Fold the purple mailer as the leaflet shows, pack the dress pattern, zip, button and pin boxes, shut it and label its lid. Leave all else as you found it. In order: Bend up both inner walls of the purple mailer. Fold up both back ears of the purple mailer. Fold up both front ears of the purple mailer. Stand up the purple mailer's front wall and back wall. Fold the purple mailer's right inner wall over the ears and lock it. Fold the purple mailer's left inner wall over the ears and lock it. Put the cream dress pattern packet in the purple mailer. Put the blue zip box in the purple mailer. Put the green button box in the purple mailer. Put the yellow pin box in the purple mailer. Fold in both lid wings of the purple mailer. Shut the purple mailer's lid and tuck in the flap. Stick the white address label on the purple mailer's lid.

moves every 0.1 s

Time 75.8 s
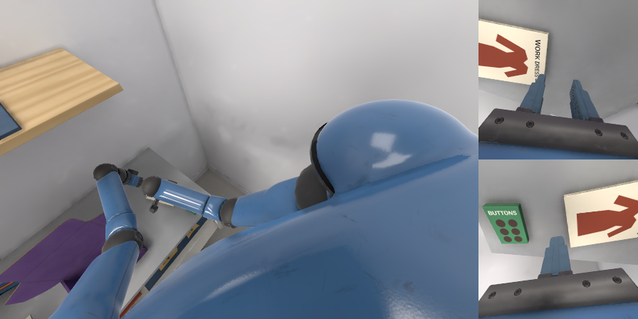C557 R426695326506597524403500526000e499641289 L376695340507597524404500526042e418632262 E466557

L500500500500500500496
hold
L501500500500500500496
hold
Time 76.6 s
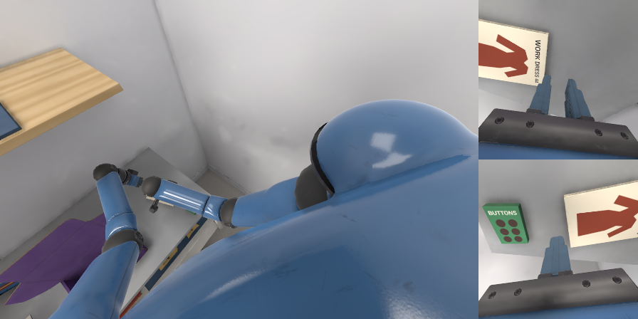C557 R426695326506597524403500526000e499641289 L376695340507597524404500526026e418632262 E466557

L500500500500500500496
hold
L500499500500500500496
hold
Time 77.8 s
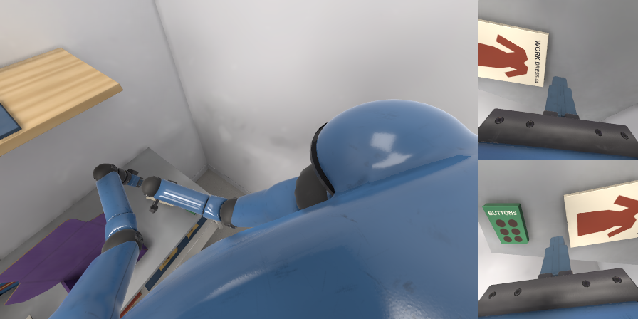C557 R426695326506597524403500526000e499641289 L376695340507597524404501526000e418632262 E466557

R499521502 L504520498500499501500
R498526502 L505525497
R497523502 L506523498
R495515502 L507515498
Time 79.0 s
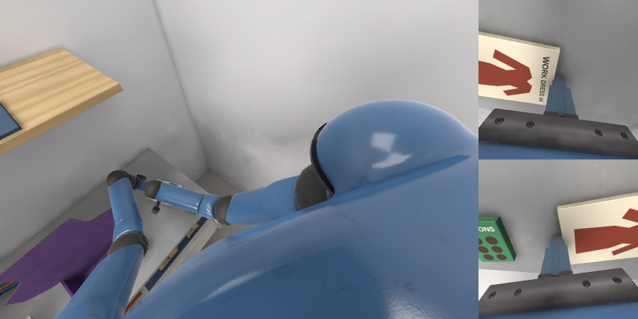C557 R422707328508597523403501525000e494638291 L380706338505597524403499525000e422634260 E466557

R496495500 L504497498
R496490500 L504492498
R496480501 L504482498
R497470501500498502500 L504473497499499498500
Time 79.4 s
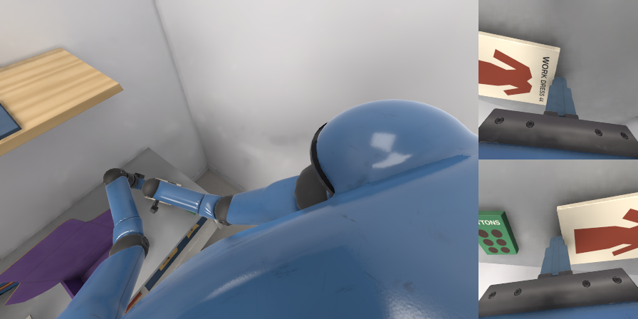C557 R423701328508597523403502525000e494638291 L380700338505597524403499525000e422635259 E466557

R497459503500491502500 L503463489500491498500
R498452506500483501500 L502455480500483499500
R498448507500479501500 L503452475500481498500
R496449505500479502500 L503453474500480498500
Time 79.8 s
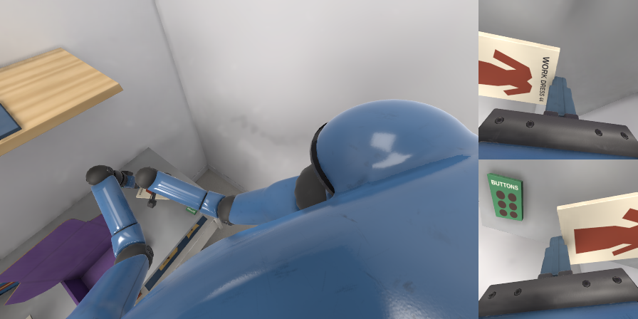C557 R423681330502597524400502501000e496639291 L379680330498597525400498500000e425640253 E466557

R495457498500479502500 L504460469499480498500
R494468491500478501500 L505470461500480498500
R492481479500478501500 L506484450500480498500
R491492467500479502500 L507495440500480498500
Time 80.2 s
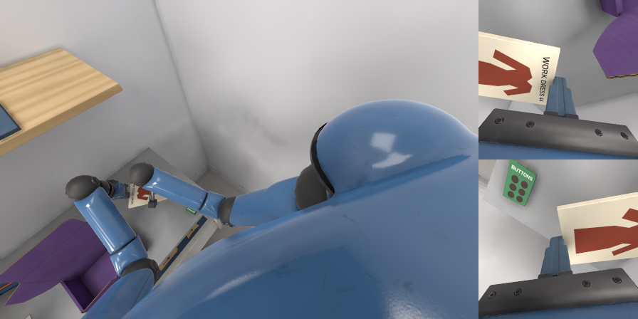C557 R422670324494597524405502470000e497640290 L380669310491597523405498469000e430645242 E466557

R490497461500479502500 L508500436500480498500
R490498460499479501500 L509500436500480498500
R489499460499478501500 L511500437500480498500
R488499461499479502500 L511500441500480499500
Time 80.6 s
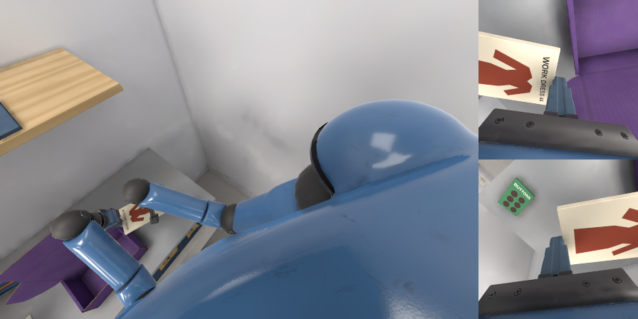C557 R418670308487597521419502442000e499642285 L383669282485597520419499441000e442651225 E466557

R489499468499483502500 L509500453500484499500
R491499475499487501500 L508500467500489498500
R494499485499493501500 L506500484500494498500
L503500497
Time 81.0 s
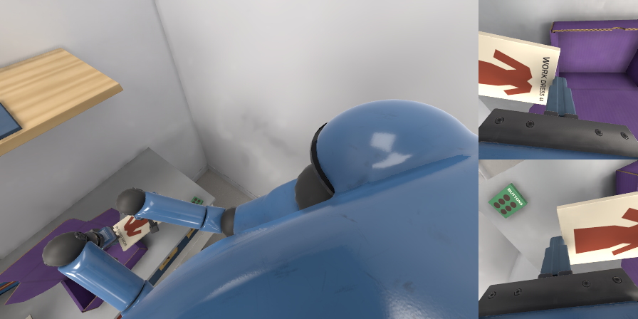C557 R416670301485597518428502431000e499642282 L385669270482597517429499430000e450652217 E466557

L502500502
hold
hold
hold
hold
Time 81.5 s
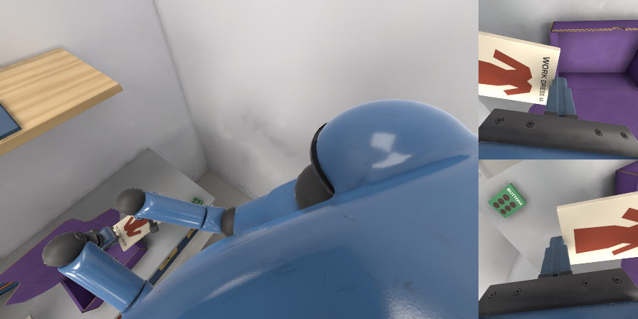C557 R416670300485597518428502431000e499642281 L385669269482597517429499430000e450652217 E466557

B500501501
B499502503
B499503504
B499504505
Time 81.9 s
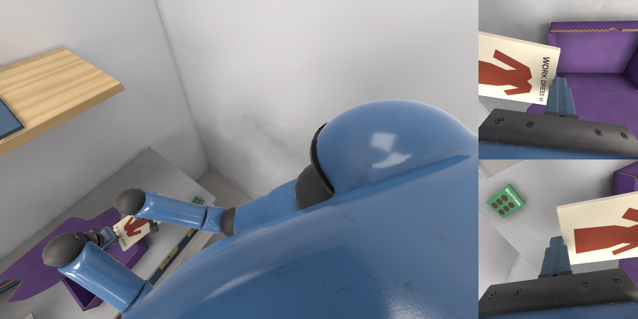C557 R416670300485597518428501431000e499642281 L385669269482597517429499430000e450652216 E466557

B499505506
B499506507
B498507508
B498507509
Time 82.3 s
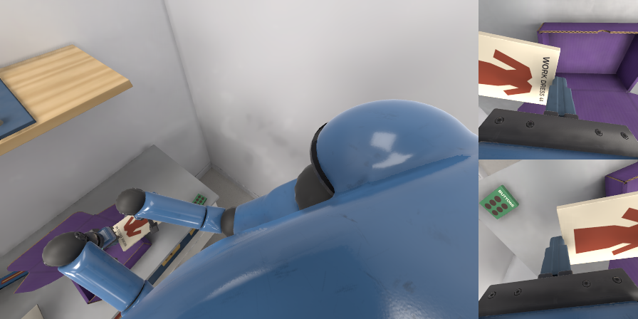C557 R416670300485597518428501431000e499642281 L385669269482597517429499430000e450652217 E466557

B498508509
B498508510
B498509511
B498509511
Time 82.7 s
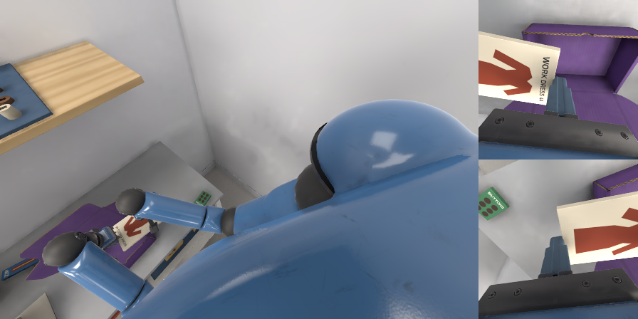C557 R416670300485597518428501431000e499642281 L385669269482597517429499430000e450652217 E466557

B498510511
B497510512
B497510512
B497510512
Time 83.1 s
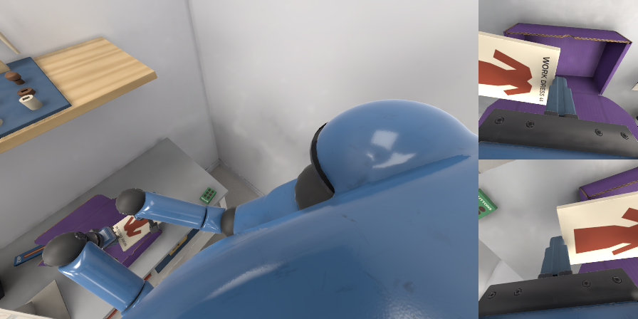C557 R416670300485597518428502431000e499642281 L385669269482597517429499430000e450652217 E466557

B498510512
B498510512
B498510512
B497510512
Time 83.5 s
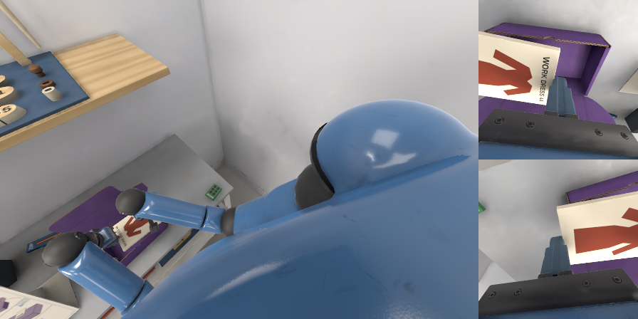C557 R416670300485597518428501431000e499642281 L385669269482597517429499430000e450652217 E466557

B497509512
B498508511
B498508510
B498508509
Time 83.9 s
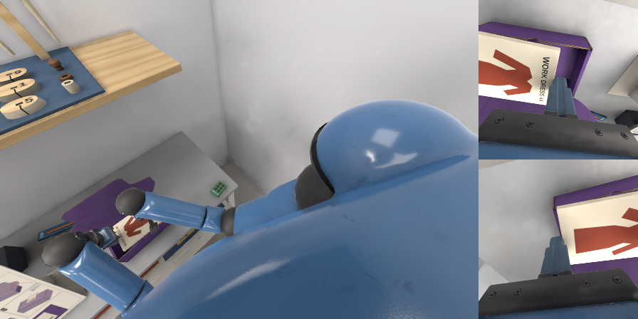C557 R416670300485597518428502431000e499642282 L385669269482597517429499430000e450652217 E466557

B498507509
B499507508
B499506507
B499505506
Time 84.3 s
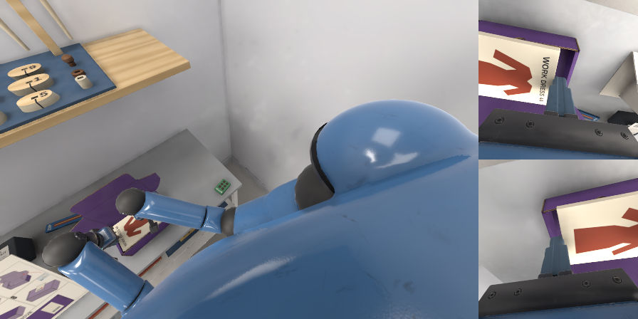C557 R416670300485597518428502431000e499642281 L385669269482597517429499430000e450652217 E466557

B499504505
B499503504
B499502503
hold
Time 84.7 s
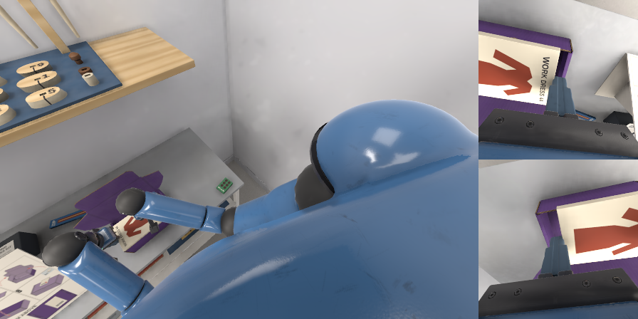C557 R416670300485597518428502431000e499642281 L385669269482597517429499430000e450652217 E466557

B500501500
hold
hold
hold
